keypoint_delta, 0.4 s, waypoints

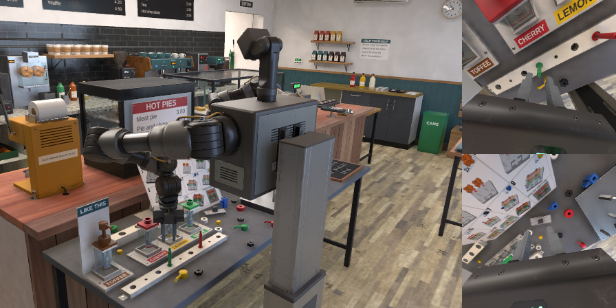R -69 585 1830, -1 100 -1, 91 1 40, 32. L -207 723 1286, -1 100 0, 98 0 19, 27. Base. Camera 856, 1 29 96, 100 -3 0

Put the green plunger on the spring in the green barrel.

R500500499 L502554493501500500501501500
